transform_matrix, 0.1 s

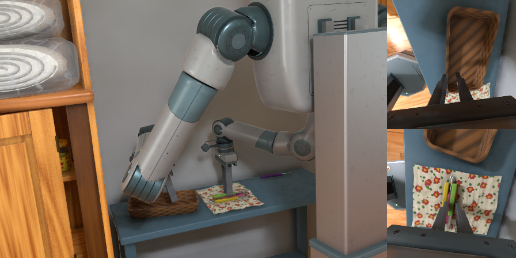R 563 -28 33, -1 -1 -100, 98 -21 0, 21. L 551 215 77, 11 -28 -95, 97 -18 17, 26. Base. Camera -785 769 650, 87 -43 -22, -46 -89 -8
right matrix: 0.212 0.977 -0.006 0.563 0.977 -0.212 -0.005 -0.028 -0.006 -0.005 -1.000 0.033; gripper: 0.021
left matrix: 0.220 0.969 0.113 0.551 0.944 -0.182 -0.275 0.215 -0.246 0.167 -0.955 0.077; gripper: 0.026
base: 0.000 0.000 0.000

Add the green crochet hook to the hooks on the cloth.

right matrix: 0.212 0.977 -0.004 0.563 0.977 -0.212 -0.006 -0.028 -0.007 -0.003 -1.000 0.033; gripper: 0.028
left matrix: 0.219 0.969 0.113 0.551 0.944 -0.182 -0.275 0.215 -0.246 0.167 -0.955 0.077
